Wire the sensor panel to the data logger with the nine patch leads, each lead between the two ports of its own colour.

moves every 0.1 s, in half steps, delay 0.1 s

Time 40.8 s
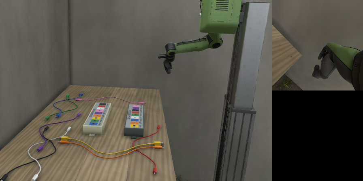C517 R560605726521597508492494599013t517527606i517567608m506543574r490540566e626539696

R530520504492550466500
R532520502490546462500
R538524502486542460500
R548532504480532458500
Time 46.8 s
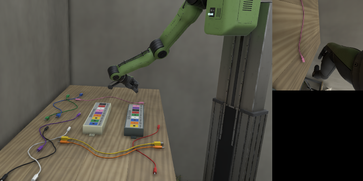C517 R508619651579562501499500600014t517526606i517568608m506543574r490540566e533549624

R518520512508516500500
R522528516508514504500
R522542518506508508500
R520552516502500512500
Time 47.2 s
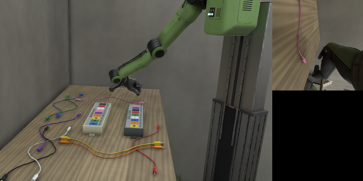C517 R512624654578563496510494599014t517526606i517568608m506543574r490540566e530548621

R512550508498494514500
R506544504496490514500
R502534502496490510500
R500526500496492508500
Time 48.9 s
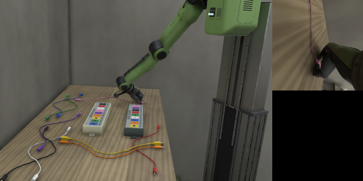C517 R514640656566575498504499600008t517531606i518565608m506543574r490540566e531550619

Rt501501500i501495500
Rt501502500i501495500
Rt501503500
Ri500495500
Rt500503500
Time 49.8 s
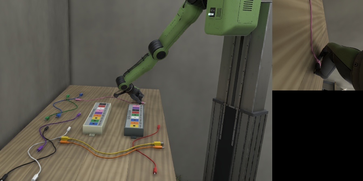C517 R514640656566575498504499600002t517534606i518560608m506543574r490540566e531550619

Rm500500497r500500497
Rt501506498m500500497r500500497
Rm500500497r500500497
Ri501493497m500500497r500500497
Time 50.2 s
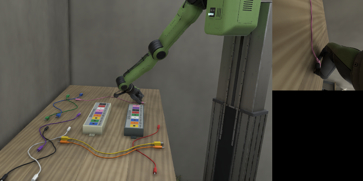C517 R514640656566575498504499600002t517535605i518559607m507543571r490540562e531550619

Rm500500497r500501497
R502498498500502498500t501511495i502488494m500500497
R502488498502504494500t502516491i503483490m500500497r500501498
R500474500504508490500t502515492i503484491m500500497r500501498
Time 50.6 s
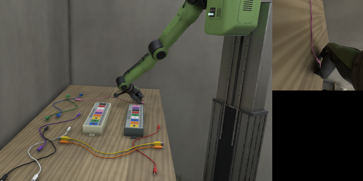C517 R514640656567574497505499600001t518535605i518559607m507544567r490541559e530550618

R498462500504512488500t501511494i502488493r500501498
R498454490502512482500t501508497i501492496m500501498r500501498
R498448472496510476500r500501499
R496442454488508470500i502492495m500501499
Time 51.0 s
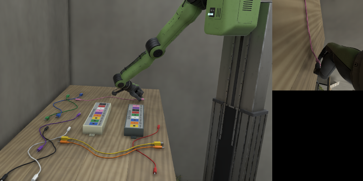C517 R514633655573568494512497599001t518535606i518559608m507544563r490542556e526547618

R498438440478506464500t501509496i501490495
R499440436472502462500t501510494i501489493
R504444444468500462500t502512493i502487492
R506450460464498464500t502514492i502485491
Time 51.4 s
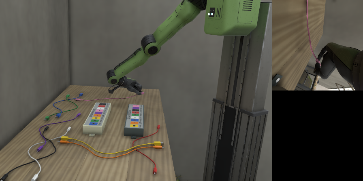C517 R514619643587546482516508598002t518535606i519559608m507545563r490543556e520543613

R508458476462496468500i502486492
R508468492460492474500t501509495i501490494m500501499r500501499
R508476508458488478500t501508496i502491495
R516478534464490480500
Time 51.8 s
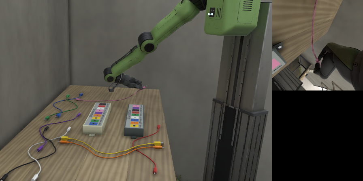C517 R515609637595518476517531593002t518535606i518559608m507545562r490543556e515540611

R533478566476492480500m500500501
R541482586486490482500
R539490592492486486500
R533498580494482492500
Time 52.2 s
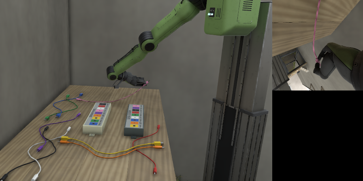C517 R521604649598500482516547587002t518535606i519559608m507546562r490544555e518540618

R522504558494482494500
R512502534496486498500
hold
R500500500500498500500
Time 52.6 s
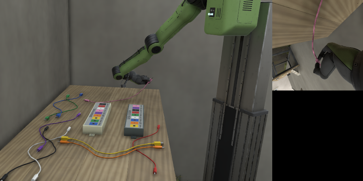C517 R526604663600494494508550586002t518535606i519559608m507546563r490544555e526543626

hold
hold
B499500502
B496500509
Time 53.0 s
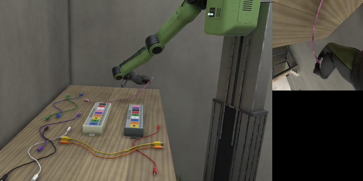C517 R526604663600494495508550586002t518535606i519559608m507546563r490544555e526544626

R502500500 B493500520
R502500500 B489500531
R500500498 B485499540
B482499548
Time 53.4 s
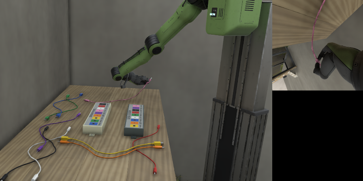C517 R524604660600494500503550586002t518535606i519559608m507546563r490544555e526544623

B479499555
R500498500 B476499562
Rt500507496r500499501 B474498569
B473498574
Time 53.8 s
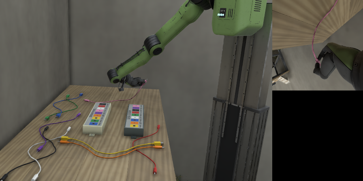C517 R517604649598494516489550586002t518535606i519559608m507546563r490544555e525543613

R500500498 B472498576
B471498578
B470498579
B470498579
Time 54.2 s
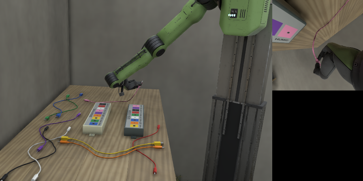C517 R510604632592494539469550581002t518534606i519558608m507546563r490543556e527543599

B471498577
B473498573
B474498568
B476498563
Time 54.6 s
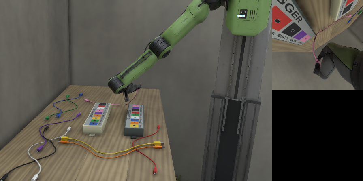C517 R508603615580495559451550571002t518534606i519558608m507546563r490543556e532544586

B479498556
R500500502 B482499547
B485499538
B489499530
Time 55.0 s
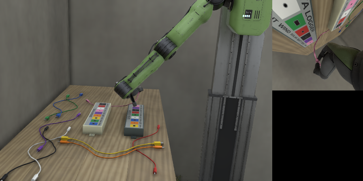C517 R509604601569495572439550561002t518534606i519558608m507546563r490543556e537544578

R500500500 B493499521
B496499511
R500500500
hold
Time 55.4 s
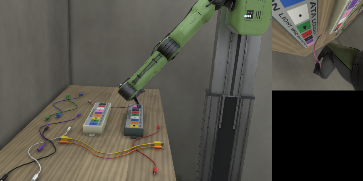C517 R510604597564494577435550557002t518534606i519558608m507546563r490543556e540544575

hold
R500500500
hold
hold
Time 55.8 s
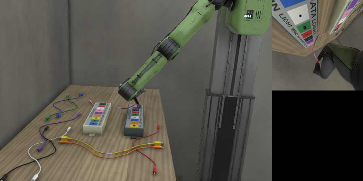C517 R510604597564494577436550557002t518534606i519558608m507546563r490543556e540544575

B500500500
R500500502500498498500
R492500510498492490500
R484500522496484480500
R474498532496476472500
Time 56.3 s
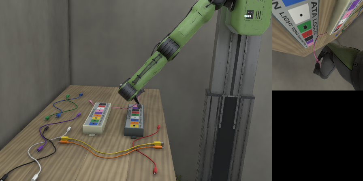C517 R509604598562493578436553555002t518534606i519558608m507546563r490543556e540544576

R470496536496472464500
R468494536498470462500
R468494534500468462500
R470494532500468462500
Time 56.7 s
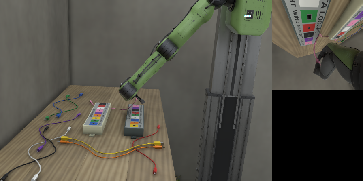C517 R502603605542482589441570541002t518534606i519558608m507546563r490543556e539545585

R470494530502468462500t500507497i502491494
R472492528504468462500
R472492526506468462500
R474492524508470462500
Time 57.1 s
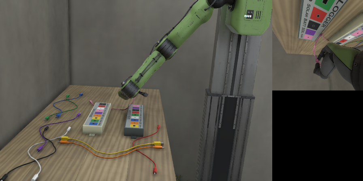C517 R494601612512473595455584530002t517534606i519558608m507546563r490543556e538546595

R476492522510470462500
R476492518510468462500
R478490516512468464500
R480490514514470464500
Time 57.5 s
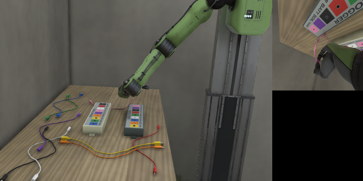C517 R488599617481468593475593527002t517535606i520558608m507546563r490543556e538545604

R480492512514470464500
R482494510514470464500
R486494508516470464500
R488494506518470464500
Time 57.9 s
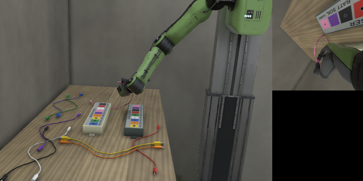C517 R482598619451469582494594532002t517535606i520558608m507546563r490543556e537542612

R490494506518470466500
R492496504518470466500
R494496502520470466500
R496498500520470466500
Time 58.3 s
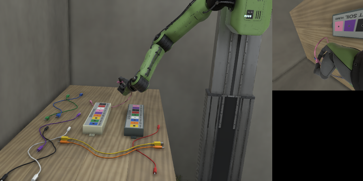C517 R479597620427476564510589545002t517535606i520558608m507546563r490543556e537539620

R498500498520470466500
R502500498522470466500
R504500498522470468500
R506500498522470468500
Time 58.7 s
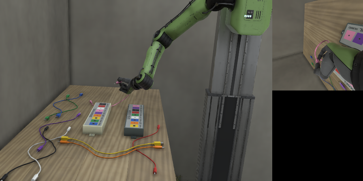C517 R478597619410490542520576562002t517535606i520558608m507546563r490543556e536535626

R508500496522470468500
R512502496522470468500
R514502496524470468500
R518502496524470470500t502507498
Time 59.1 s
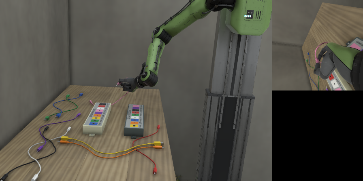C517 R479598617402508520520560578002t517535606i520558608m507546563r490543556e536531632

R520504496522468470500
R522504496524468470500
R524504496524470470500
R528506496524470470500
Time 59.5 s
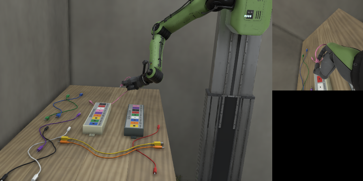C517 R483600615404529500512540591002t518534607i520558607m507546563r490543556e535525637

R532506498524468470500
R534504500524468470500
R536504500524468472500
R540502500524468472500
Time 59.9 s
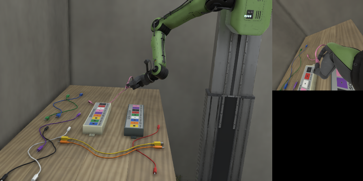C517 R491602614416552485496522597002t519534607i520558607m507546563r490543556e534520641

R540502500524470474500
R534502502518474478500
R528502502514480482500
R522502502510486486500
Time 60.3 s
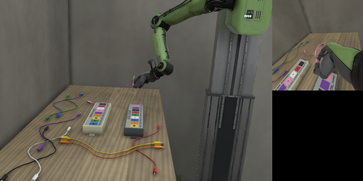C517 R499603614432570478477509597003t519534607i520558607m507546563r490543556e534515644

R516502502508490490500
R508500500
hold
R500500500500500500500
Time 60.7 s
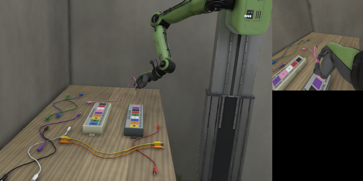C517 R503604614439576477470505595003t519534607i520558607m507546563r490543556e534513645

hold
hold
hold
hold
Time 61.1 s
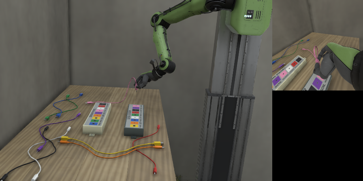C517 R503604614439576477470505595003t519534607i520558607m507546563r490543556e534513645

R502514498500514504500
R504528498500526508500
R506532498500530508500t500508496
R506532498502528508500
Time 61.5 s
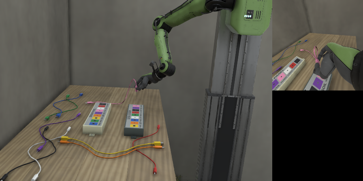C517 R503607614435574483479504598003t519534607i520558607m507546563r490543556e538520645

R504530496504526506500
R502528496506522504500
R502528498506520504500
R502526498504518502500
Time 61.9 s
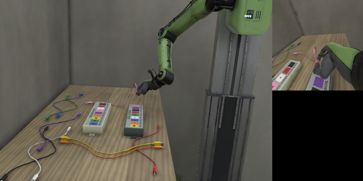C517 R504614614430571498498501600002t518534606i520558607m507546563r490543556e545533641

R502524498502514502500
R502524498502510500500
R502522500500508498500
R502520500
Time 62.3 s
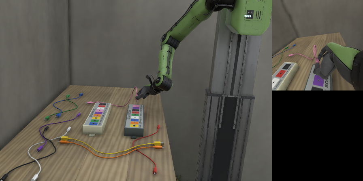C517 R504619614429570508509498600002t518534606i520558607m507546563r490543556e549540636

R502512500
R500504500500502500500
R500500500
hold
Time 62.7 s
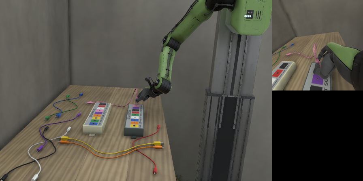C517 R504622614430571509512498599002t518534606i520558607m507546563r490543556e550542634

hold
R500502500
R500506500498502500500
R500508500498504502500
R500508500
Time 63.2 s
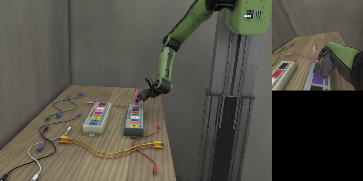C517 R504623614430570510512499599002t518534606i520558607m507546563r490543556e550543634

R500508498500502500500
R500508498500502500500
R500506500
hold
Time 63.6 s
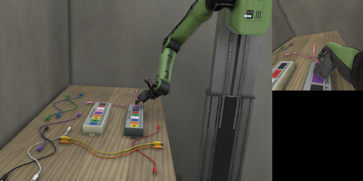C517 R504624614430570511515499599002t518534606i520558607m507546563r490543556e551544632

hold
R500508500500502500500
R500514500500504500500
R500510498t501509496
